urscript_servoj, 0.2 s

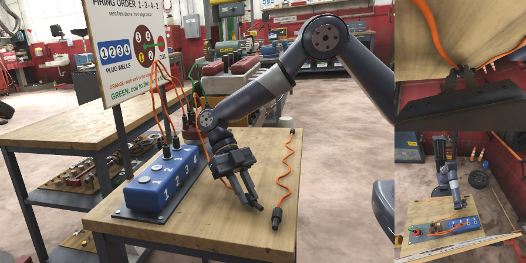R joints 3 52 69 34 91 43, 512 105 824, -41 58 -71, -82 -58 0, 21. Torso joints 377. Camera 488 740 1221, 20 -93 -32, -98 -17 -10
servoj([0.0451, 0.9086, 1.1970, 0.5944, 1.5831, 0.7442])
rq_move(207)
set_torso([0.377])

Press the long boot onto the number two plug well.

servoj([0.0282, 0.8237, 1.1878, 0.5493, 1.5965, 0.7692])
rq_move(255)
